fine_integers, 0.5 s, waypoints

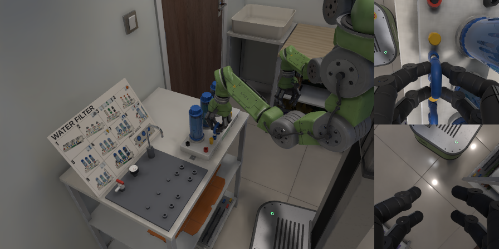R 187 -425 -4, -15 21 -96, 83 56 0, 38, tips 18 -27 147, 18 27 146, -18 27 147, -18 -27 147. L 461 -48 93, 12 -2 -99, 98 -17 13, 7, tips 18 10 145, 18 -13 146, -18 -13 146, -18 10 145. Base. Camera 225 837 912, 29 -69 -66, -94 -34 -5
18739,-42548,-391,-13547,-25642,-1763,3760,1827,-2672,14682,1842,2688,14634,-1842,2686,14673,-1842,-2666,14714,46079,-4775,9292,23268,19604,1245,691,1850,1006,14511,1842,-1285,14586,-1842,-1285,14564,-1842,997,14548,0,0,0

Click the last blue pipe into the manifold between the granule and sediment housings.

18760,-42570,-399,-13546,-25644,-1752,3793,1823,-2671,14686,1842,2690,14599,-1842,2679,14679,-1842,-2657,14719,46159,-4897,8870,23378,19699,1029,0,1893,-841,13540,1942,1810,12790,-1842,1745,12837,-1792,-1839,12957,-48,3,0
